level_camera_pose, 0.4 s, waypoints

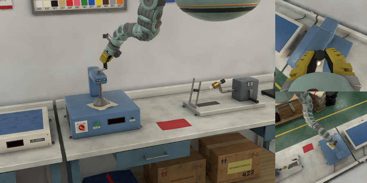R -194 340 1747, -52 77 37, 56 -2 83, 18. Camera 1520, -1 29 96, 100 3 0
R451585687448577537556498583018

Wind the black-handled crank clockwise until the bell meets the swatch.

R452585686448577537556498583053
